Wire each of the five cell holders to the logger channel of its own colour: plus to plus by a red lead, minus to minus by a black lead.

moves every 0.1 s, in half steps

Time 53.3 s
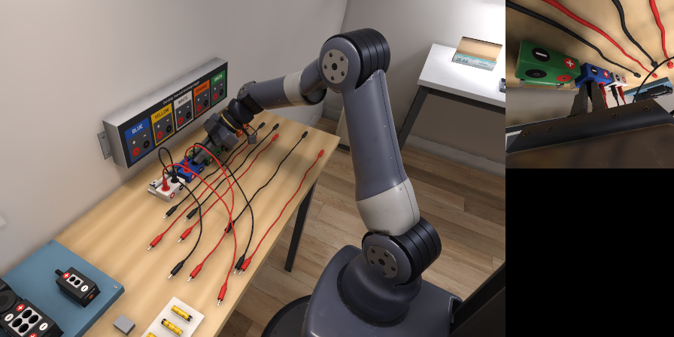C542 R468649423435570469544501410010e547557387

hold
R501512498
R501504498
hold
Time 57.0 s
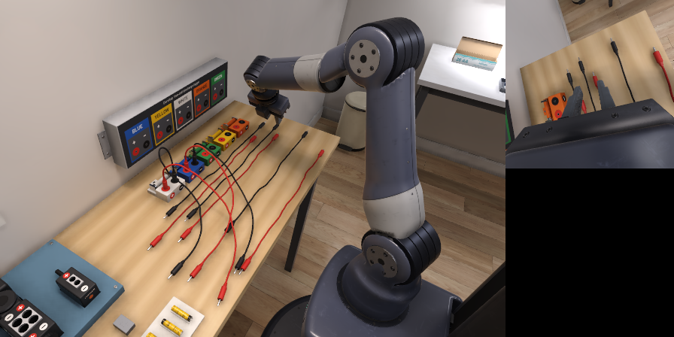C542 R525640465526583549584506446030e555549378

R524540518523490476500
R511538509519492483500
R503534502513494489500
R503528499506496494500
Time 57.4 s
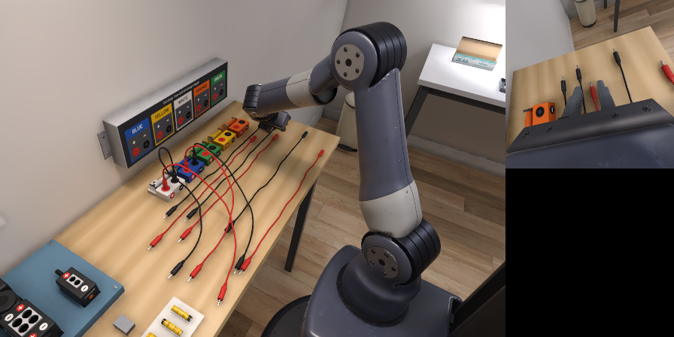C542 R528648468533571562588501452030e550552381

R503522499
R503514499
hold
R500502500
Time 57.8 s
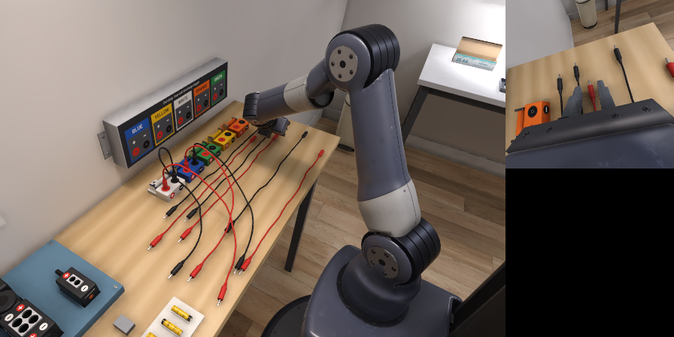C542 R528652468533571563588500453030e549554383

hold
hold
hold
R502508501501502498487
R501518503500504500500
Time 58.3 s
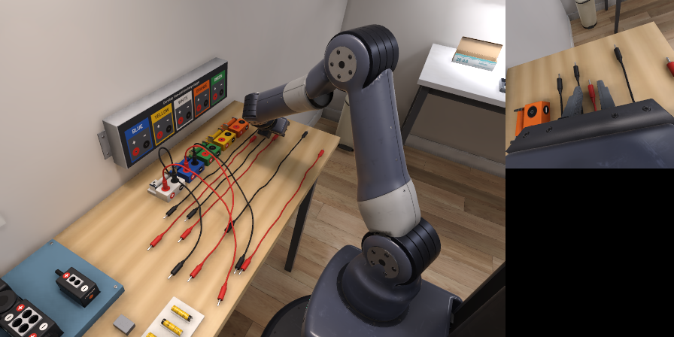C542 R528652468534570563588500452026e548554383

R499522502
R499518502500502500500
R500514500
R500510500
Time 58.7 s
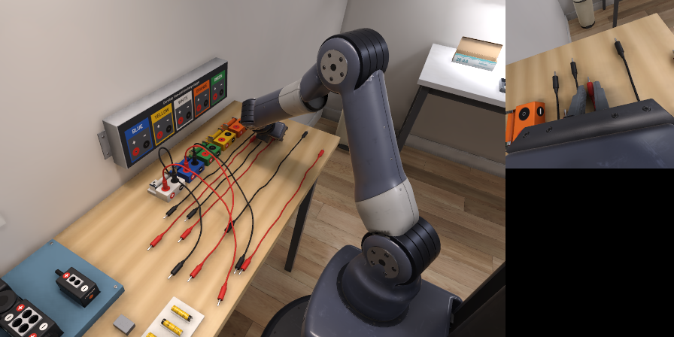C542 R528657469535570562587500451017e546557386

R501506498
hold
hold
hold
R503502499500500500483
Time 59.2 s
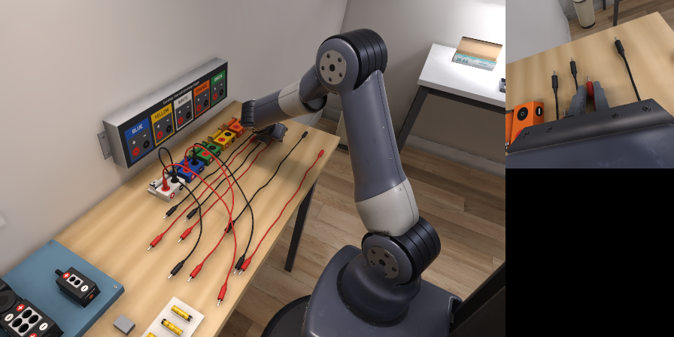C542 R528657469535570562587500451017e546557386

hold
hold
hold
R501496498497500501500
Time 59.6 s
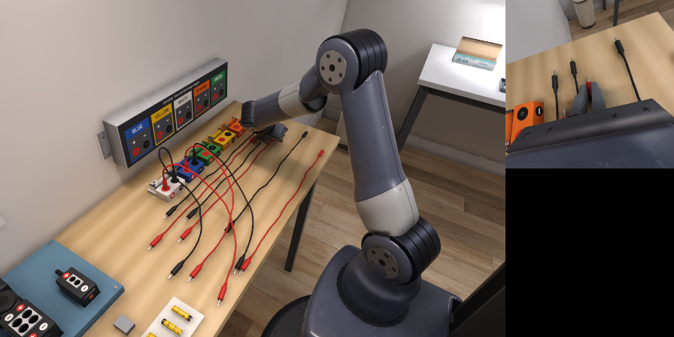C542 R528657469535570562587500451010e546557386

R501484498495500504500
R498472499493504508500
R492466493488506514500
R483466486482508520500
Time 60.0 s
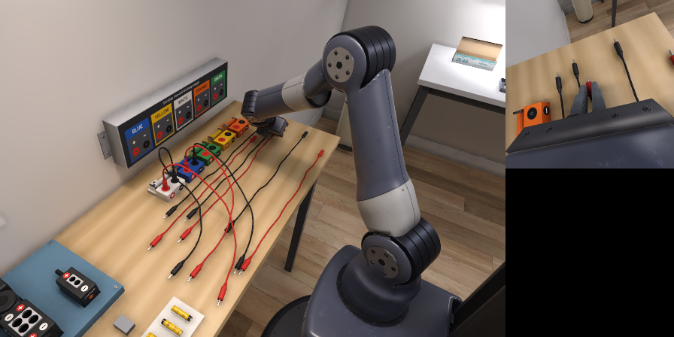C542 R527653468532576557586502449010e549554384

R471468479477510524500
R462474474474510527500
R458480472474510527500
R458484472476510526500
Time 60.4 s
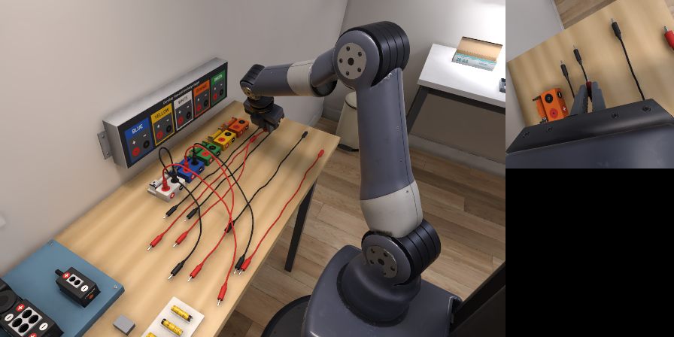C542 R519647463520590540581508441010e552552381

R458488472476512526500
R459490470474512527500
R459492470474510527500
R457490471475510527500
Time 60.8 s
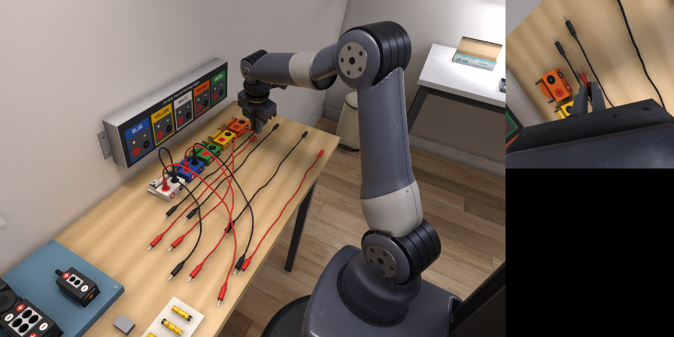C542 R510645457504598521573511433010e553552382

R457490471476510526500
R458490469474512527500
R458490469474512527500
R457492471476510526500
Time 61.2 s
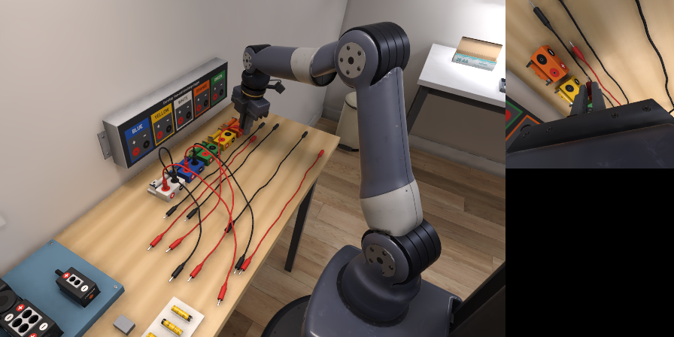C542 R500642450485599502565511425010e553553384

R457492471476510526500
R458490469475510527500
R458490469475510527500
R458490469475510527500
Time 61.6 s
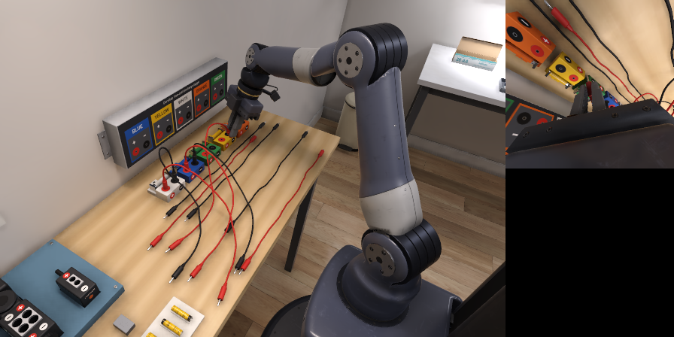C542 R490641444466593487557509418010e553554386

R458492469474512527500
R456494468474512527500
R457496471476510526500
R460498473479508525500
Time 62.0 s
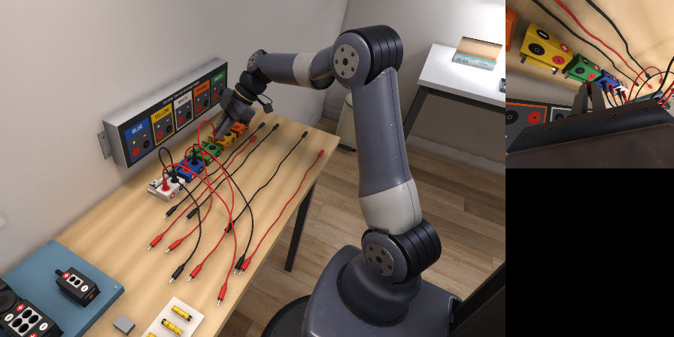C542 R480639437447581474548504412010e552555388

R467502477482508520500
R478508483486506513500
R488516489493502508500
R494516494
